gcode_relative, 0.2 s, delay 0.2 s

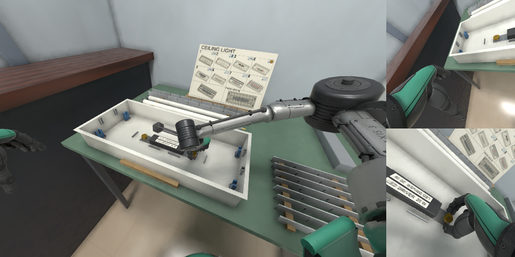R 469 -160 23, 0 -1 -100, 76 -65 0, 32, tips 15 24 124, 24 70 125, 6 70 125, -10 40 66, -22 40 59. L 460 285 141, 0 0 -100, -100 0 0, 96, tips 15 12 123, 21 -106 124, 4 -106 125, -13 -107 122, -28 -104 102. Base. Head -19 31. Camera 162 -29 438, 71 -28 -65, -32 -95 6

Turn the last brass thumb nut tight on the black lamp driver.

T1 G91 G1 X-1.0 Y0.4 Z-0.3 A0.1 B0.1 C5.3 S31.9
